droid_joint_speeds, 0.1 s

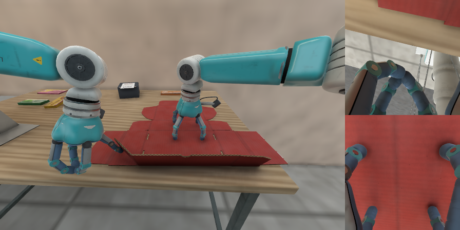R joints 68 15 -64 56 61 -79 -81, 559 -70 800, 12 0 -99, -68 73 -8, 113, tips 0 -63 123, 64 0 122, 0 63 123, -63 0 123. L joints 70 42 -82 102 -94 94 33, 364 200 830, -26 24 -94, 71 -61 -35, 95, tips 0 101 103, 5 0 116, 0 -7 117, -5 0 116. Torso joints 445. Base. Head -2 28. Camera 166 -3 1066, 88 -3 -47, -3 -100 0

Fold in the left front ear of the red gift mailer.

[0.00, 0.00, 0.00, 0.01, 0.00, 0.00, 0.00, 0.10, 0.000, 0.000, 0.000, 0.000, 0.000, 0.000, 0.000, 0.000, 0.000, 0.000, 0.000, 0.000, 0.15, -0.08, -0.03, -0.15, -0.10, 0.06, -0.74, 0.37, 0.000, 0.000, 0.000, 0.000, 0.000, 0.000, 0.000, 0.000, 0.000, 0.000, 0.000, 0.000, 0.000, 0.000, 0.000, 0.00, 0.00, 0.00]
